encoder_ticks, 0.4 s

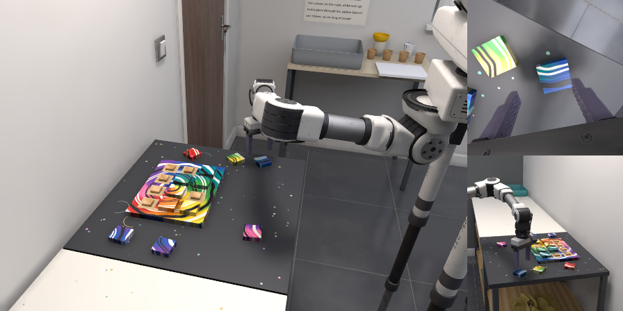R joints -23 100 99 105 83 79 -28, 671 -238 68, 0 0 -100, -80 -60 0, 70. Torso joints 639. Base. Camera 529 919 749, 17 -83 -52, -98 -22 3
1787,3188,3175,3248,2987,2942,1729,70,639,0,0,2048

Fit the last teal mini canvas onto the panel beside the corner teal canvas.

1807,3180,3191,3257,2999,2933,1665,70,639,0,0,2048
